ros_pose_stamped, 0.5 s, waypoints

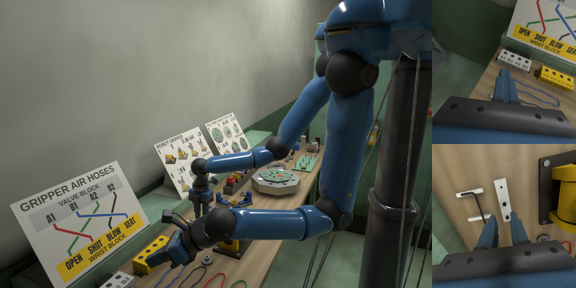R 563 -68 892, 2 1 -100, -97 24 -1, 27. L 539 405 1039, 82 5 -57, 5 -100 0, 0. Base. Camera 202 970 1542, 26 -92 -29, -97 -26 -3
right_pose: {position: {x: 0.5630, y: -0.0678, z: 0.8920}, orientation: {x: -0.617, y: 0.787, z: -0.002, w: 0.008}}
right_gripper: {position: 0.0265}
left_pose: {position: {x: 0.5393, y: 0.4051, z: 1.0392}, orientation: {x: -0.887, y: -0.023, z: -0.461, w: 0.014}}
left_gripper: {position: 0.0000}
base: {forward: 0.0000, left: 0.0000, turn_left: 0.000}

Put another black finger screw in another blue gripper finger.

right_pose: {position: {x: 0.5606, y: -0.0658, z: 0.8262}, orientation: {x: -0.623, y: 0.782, z: -0.001, w: 0.003}}
left_pose: {position: {x: 0.5392, y: 0.4050, z: 1.0393}, orientation: {x: -0.887, y: -0.023, z: -0.462, w: 0.014}}
base: {forward: -0.0002, left: -0.0001, turn_left: 0.000}
